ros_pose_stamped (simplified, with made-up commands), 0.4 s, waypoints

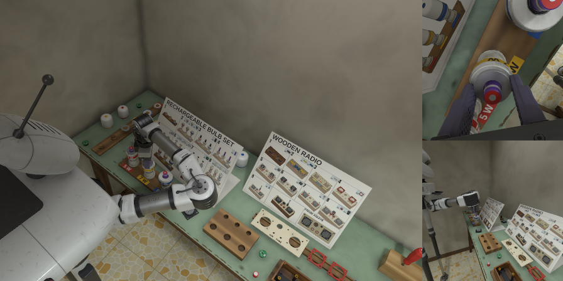R 579 105 111, 0 0 -100, -76 -64 0, 42. Base. Camera 35 -566 1199, 56 37 -74, 62 -78 7
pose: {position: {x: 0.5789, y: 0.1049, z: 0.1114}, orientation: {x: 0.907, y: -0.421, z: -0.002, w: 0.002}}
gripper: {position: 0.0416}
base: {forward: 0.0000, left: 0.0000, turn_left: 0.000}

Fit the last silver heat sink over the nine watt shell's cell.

pose: {position: {x: 0.5790, y: 0.1049, z: 0.1104}, orientation: {x: 0.907, y: -0.421, z: -0.002, w: 0.002}}
gripper: {position: 0.0566}
